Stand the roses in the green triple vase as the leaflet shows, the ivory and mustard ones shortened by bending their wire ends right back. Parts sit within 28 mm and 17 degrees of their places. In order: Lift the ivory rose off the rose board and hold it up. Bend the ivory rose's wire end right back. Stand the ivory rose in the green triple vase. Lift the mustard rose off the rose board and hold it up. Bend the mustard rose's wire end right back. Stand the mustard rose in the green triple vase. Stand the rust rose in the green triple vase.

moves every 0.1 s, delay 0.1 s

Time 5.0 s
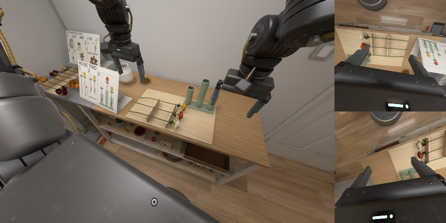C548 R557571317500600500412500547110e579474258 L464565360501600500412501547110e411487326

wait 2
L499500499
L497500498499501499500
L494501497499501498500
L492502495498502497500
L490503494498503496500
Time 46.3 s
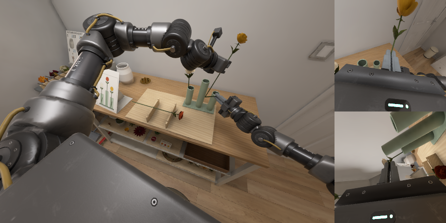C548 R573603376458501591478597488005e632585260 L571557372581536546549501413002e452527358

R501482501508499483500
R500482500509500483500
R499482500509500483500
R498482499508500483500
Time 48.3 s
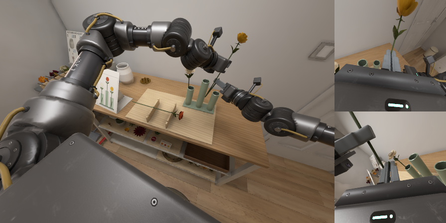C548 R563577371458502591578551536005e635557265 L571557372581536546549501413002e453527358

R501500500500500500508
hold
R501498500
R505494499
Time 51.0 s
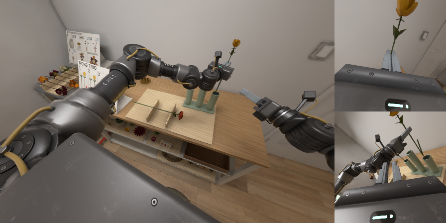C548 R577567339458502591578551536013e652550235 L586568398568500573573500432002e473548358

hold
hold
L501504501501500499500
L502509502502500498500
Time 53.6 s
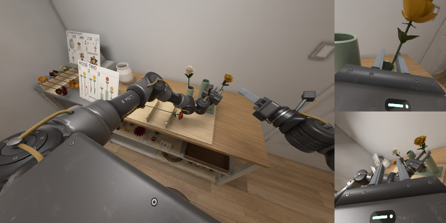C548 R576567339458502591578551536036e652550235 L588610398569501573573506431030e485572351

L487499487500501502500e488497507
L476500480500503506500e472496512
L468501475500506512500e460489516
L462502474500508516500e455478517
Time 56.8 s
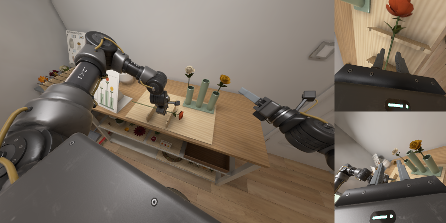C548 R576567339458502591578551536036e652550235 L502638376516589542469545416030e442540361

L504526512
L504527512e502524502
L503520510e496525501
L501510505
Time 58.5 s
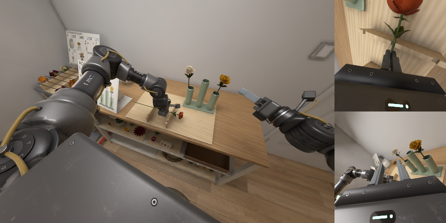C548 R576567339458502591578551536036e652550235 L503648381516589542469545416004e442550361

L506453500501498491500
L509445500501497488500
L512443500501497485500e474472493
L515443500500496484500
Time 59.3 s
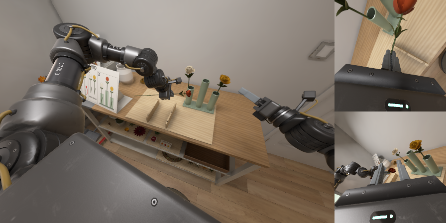C548 R576567339458501591578551536036e652550235 L512607382541579546493553415002e425532357

L523445502500495484500e496481494
L525446503500494483500e499481495
L526446504500494483500
L528446506500494483500
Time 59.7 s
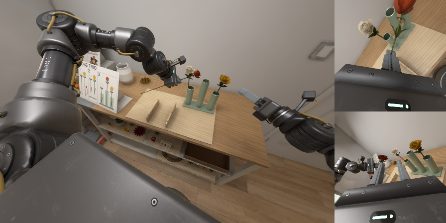C548 R577567339458501591578551536036e652550235 L522584382555567550512552416002e423524354

L528447507500494483500
L530447507501493482500
L530450508500492482500e516486498
L531451510500492482500
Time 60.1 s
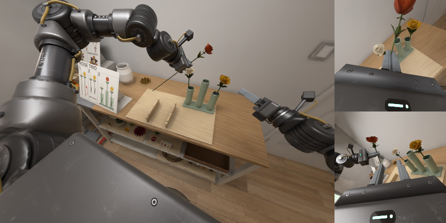C548 R576568339458502591578551536036e652551235 L534561385565552555533547418002e427519354

L530453511501492482500
L530456512501491482500
L528461514500491482500
L527466516501491482500
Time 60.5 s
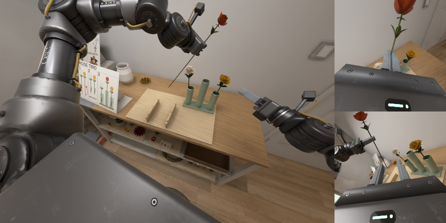C548 R576567339458502591578551536036e652550235 L547541390569535564553535423001e436514353

L526469517501491482500
L525473518501491482500e527502502
L524477520501490482500e528504502
L520483521501490483500e526507502
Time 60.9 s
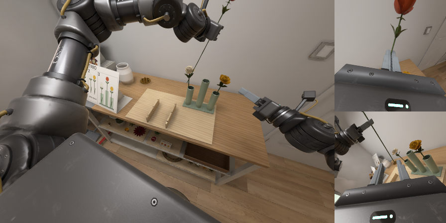C548 R576567339458502591578551536036e652550235 L558528397567518572570519431001e447514354

L516489520501491485500
L512493517502493488500
L508496512502495491500
L504498507501497495500
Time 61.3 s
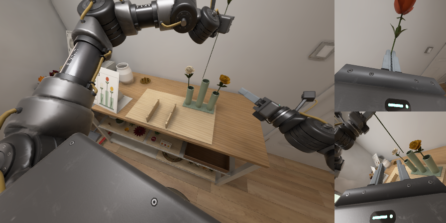C548 R576567339458502591578551536036e652550235 L566523406558502581581502442001e458519355

hold
L500499500
hold
hold
L500513501
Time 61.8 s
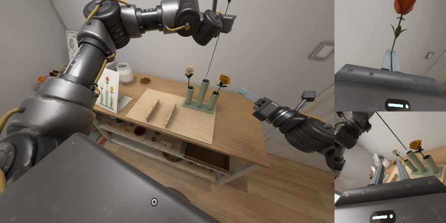C548 R576567339458502591578551536036e652550235 L566522407557500582582500443001e459519355

L501527502499500500500
L501540503
L501548503499500500500
L501553503499500501500
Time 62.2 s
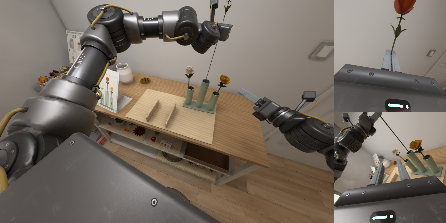C548 R576567339458502591578551536036e652550235 L567532408557501582582500443001e459523357

L501552503498500501500e506518504
L501552502e508517503
L501551502499500500500e508517502
L501552503499500500500e509520502
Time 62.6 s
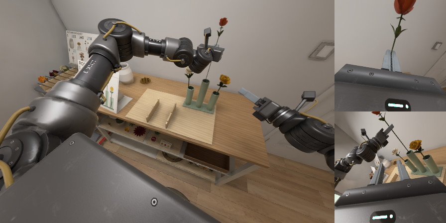C548 R576567339458502591578551536036e652550235 L567554409557503582582499443001e461531358

L501551503498500501500e512519501
L500545503
L500536501
L500525501
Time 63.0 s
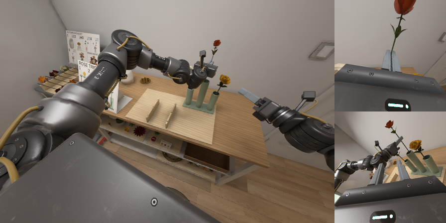C548 R576567339458502591578551536036e652550235 L568575410557505582582499443001e466539359

L500516500
L500507500
L500503500499500500500
hold
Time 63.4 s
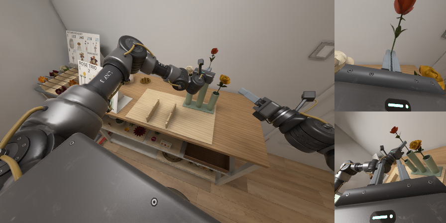C548 R576567339458502591578551536036e652550235 L568583411557505582582499443001e468543359

hold
hold
L500499499500500500540
L500499499500500500540
L500499500500500500540
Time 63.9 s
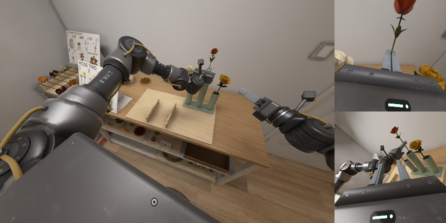C548 R576567339458502591578551536036e652550235 L568583411557506582582498443001e468543359

L500500500500500500534
hold
hold
hold
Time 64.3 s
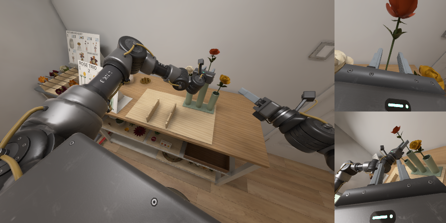C548 R576567339458502591578551536036e652550235 L568583411557506582582498443043e468543359

hold
L496499496
L491498488
L485496478
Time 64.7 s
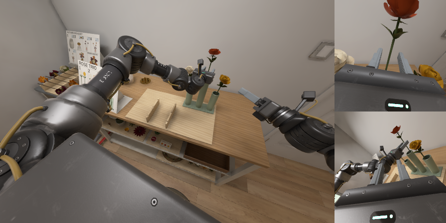C548 R576567339458502591578551536036e652550235 L566583408557506582582498443043e466542359

L478493468
L475492465
L477493466
L481495473
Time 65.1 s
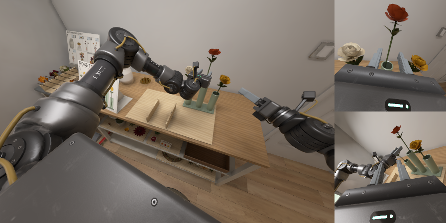C548 R576567339457501590578551536036e653550235 L558580396557506582582498443043e462537359

L487496480
L492498488
hold
hold
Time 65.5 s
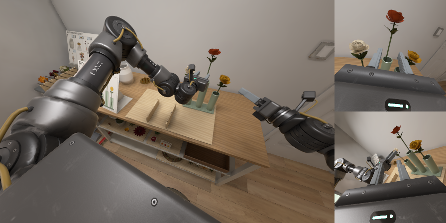C548 R576567339458501591578551536036e652550235 L553579389557506582582498443043e461530358

hold
hold
hold
hold
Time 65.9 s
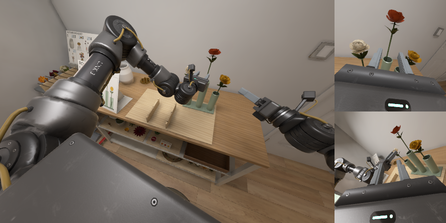C548 R576567339458502591578551536036e652550235 L553579389557506582582498443043e462530358

hold
hold
hold
hold
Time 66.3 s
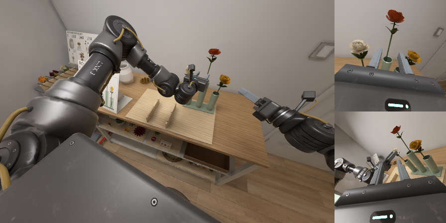C548 R576567339458502591578551536036e652550235 L553579389557506582582498443043e462530358

done
